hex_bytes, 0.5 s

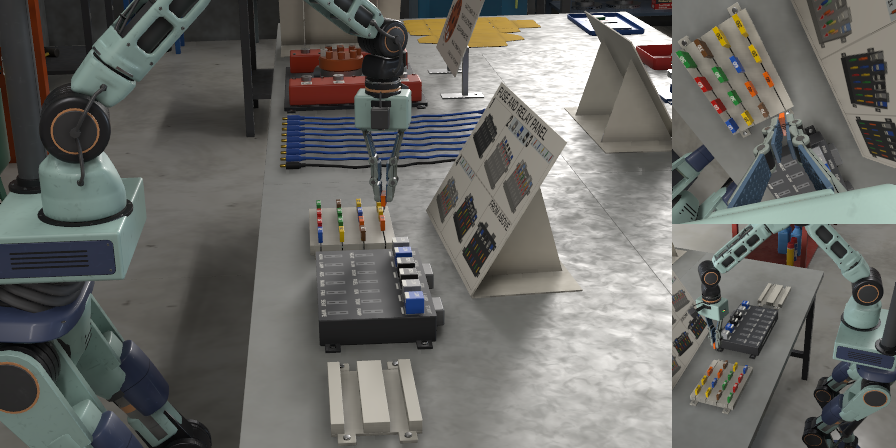R 71 636 1841, 0 100 0, 99 0 -17, 8. Base. Camera 1558, -1 36 93, 100 3 0

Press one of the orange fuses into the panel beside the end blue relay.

31489A7B87FB7F9CB9FF3800800800
